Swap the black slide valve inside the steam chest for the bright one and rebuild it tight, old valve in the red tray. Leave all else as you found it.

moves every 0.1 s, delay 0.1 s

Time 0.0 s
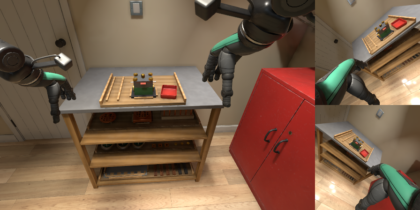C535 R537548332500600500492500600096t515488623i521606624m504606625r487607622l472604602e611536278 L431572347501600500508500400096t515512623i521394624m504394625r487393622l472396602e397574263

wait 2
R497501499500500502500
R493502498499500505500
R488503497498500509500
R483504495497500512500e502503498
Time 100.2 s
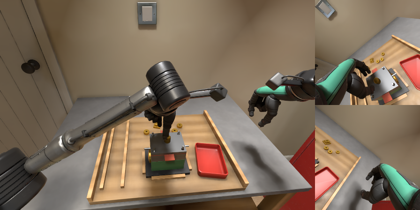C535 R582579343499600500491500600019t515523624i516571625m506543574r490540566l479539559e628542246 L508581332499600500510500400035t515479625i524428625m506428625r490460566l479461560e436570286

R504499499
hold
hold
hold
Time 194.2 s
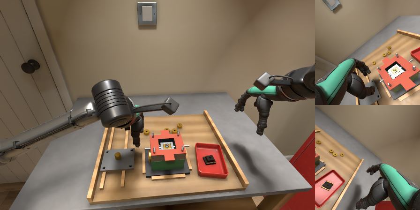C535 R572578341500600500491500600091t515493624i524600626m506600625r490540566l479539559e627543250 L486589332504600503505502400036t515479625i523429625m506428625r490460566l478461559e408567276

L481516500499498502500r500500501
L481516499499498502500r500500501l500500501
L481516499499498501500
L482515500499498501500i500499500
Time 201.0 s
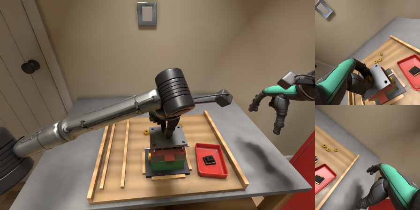C535 R585579342500600499491501600091t515493624i524600626m506600625r490540566l479539559e629541244 L510584332499600501508501400011t515466624i524439625m506440625r490458556l478458551e432561288

L500503499t501479492i498513495r500499499
L500503500
L500503499
L500504499
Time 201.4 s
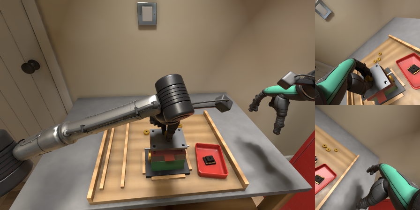C535 R585579342500600499491501600091t515493624i524600626m506600625r490540566l479539559e628541244 L510586332499600501508502400011t515466624i524440625m506440625r490457556l478458551e432562288

L500504499
L500503500
L500503499
L500503499
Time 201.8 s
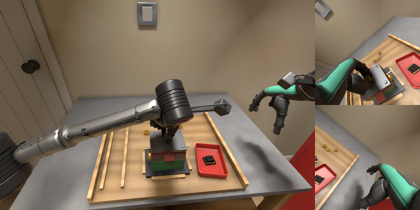C535 R585579342500600499491501600091t515493624i524600626m506600625r490540566l479539559e629541244 L510588332499600501508502400011t515466624i524440625m506440625r490457556l478458551e431563288

L500503499
L500503500
L500503499
hold
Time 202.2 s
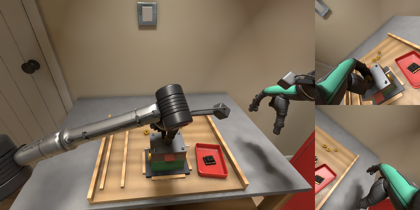C535 R585579342500600499491501600091t515493624i524600626m506600625r490540566l479539559e629541244 L510590332499600501508502400011t515466624i524440625m506440625r490457556l478458551e431564287

L500500499t501489497i498506498m500506498
Lt500501500i500501500m500501500
Li500499500m500499500
Lt500501500i500499500m500499500
Lt500502500i500498500m500498500
Lt500503500i500498500m500497500
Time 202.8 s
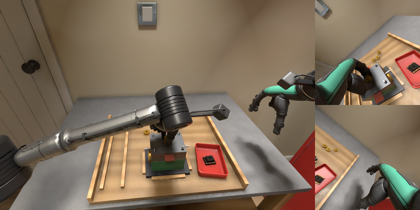C535 R585579342500600499491501600091t515493624i524600626m506600625r490540566l479539559e629541244 L510590332499600502508502400015t515468625i524437626m506438626r490457556l478458551e431564287

Lt500509500i500491500m500491499r500501504l501502502
Lt500509500i500491500m500490499l500501503
Li499494500m501494500r500502507l501502505
Ll500501504
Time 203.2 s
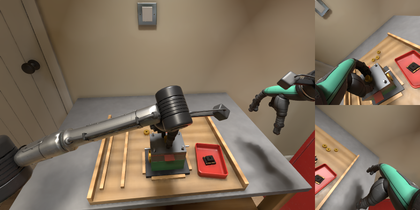C535 R585579342500600499491501600091t515493624i524600626m506600625r490540566l479539559e628541244 L510590332499600502508502400033t515476625i524429626m506428625r490458559l478459554e431564287

Lr500500503
Lr500500502l500500502
Lr500500502
Lr500500502l501500502
Lr500500502
hold
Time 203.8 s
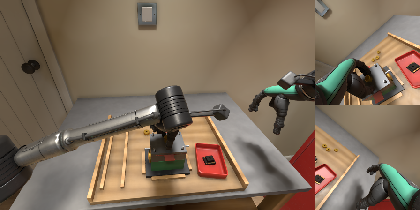C535 R585579342500600499491501600091t515493624i524600626m506600625r490540566l479539559e629541244 L510590332499600502508502400035t515478625i524428626m507428626r490459566l479461559e431564287

hold
Ri500501500m500499500
Rt500499500i498502500m499486499
Rt500497499i495504499m498458484
Rt500495499i493504498m500449461
Ri494503499m501464454
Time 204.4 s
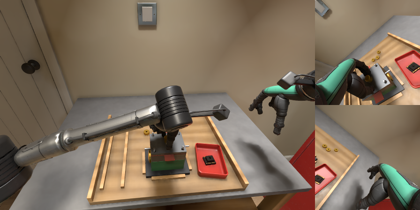C535 R585579342500600499491501600075t515491624i519604625m504558608r490540566l479539559e629541244 L510590332499600502508502400035t515478625i524428626m507428626r490459566l479461559e431564287

Rt500497499m502486467
hold
hold
hold
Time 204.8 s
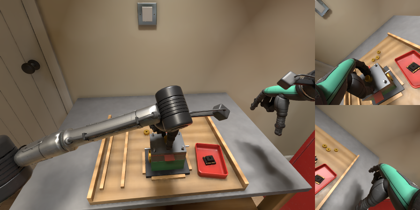C535 R585579342500600499491501600071t515488623i516605624m506544575r490540566l479539559e629541244 L510590332499600502508502400035t515478625i524428626m507428626r490459566l479461559e431564287

Rm500500499
hold
R498500501t500508502i499492502 L500498500
R487501504t500514502i499486502 L500489500
R473502507t500516501i500484501 L498480500
R459504510t500512500i500489500 L492476500
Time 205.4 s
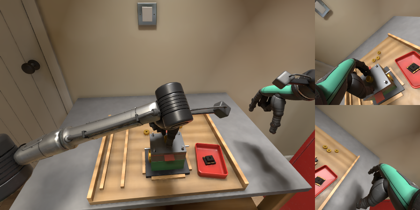C535 R580579343499600499491501600052t515501625i515591626m506544574r490540566l479539559e627543248 L510586332499600502508502400035t515478625i524428626m507428626r490459566l479461559e431563288

R450504512t500510500i500490500 L484479500
R445504513t500512500i500489500 L469485499e474493495
R444504514t500513500i500489500e477512543 L456492498499499500500e461497488
R444505514t500510500i500494500 L448496497e455500482
